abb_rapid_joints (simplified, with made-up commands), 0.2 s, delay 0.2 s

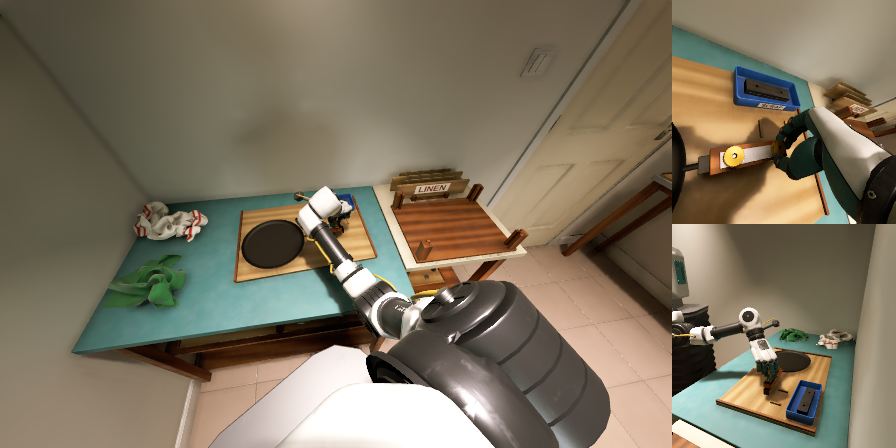R joints 21 13 84 -19 -84 57, 510 -409 873, 0 0 -100, 49 -87 0, 16, tips 14 32 124, 24 65 126, 6 60 124, -10 43 56, -22 42 51. Torso joints 391. Base. Head -38 47. Camera 61 -54 1493, 53 -42 -74, -62 -79 1
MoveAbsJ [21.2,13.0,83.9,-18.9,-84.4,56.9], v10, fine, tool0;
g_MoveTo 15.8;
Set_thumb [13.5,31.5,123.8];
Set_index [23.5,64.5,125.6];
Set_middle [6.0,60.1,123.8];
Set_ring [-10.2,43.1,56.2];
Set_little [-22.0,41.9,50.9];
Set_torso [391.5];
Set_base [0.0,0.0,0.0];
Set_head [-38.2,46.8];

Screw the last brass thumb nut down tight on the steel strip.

MoveAbsJ [19.5,14.9,86.5,-13.6,-81.3,49.3], v150, fine, tool0;
g_MoveTo 34.9;
Set_thumb [14.8,20.9,123.9];
Set_index [23.5,71.5,125.6];
Set_middle [5.9,71.9,124.9];
Set_ring [-10.2,41.6,59.1];
Set_little [-21.5,40.4,53.4];
Set_base [0.0,0.1,0.0];
Set_head [-38.1,46.8];
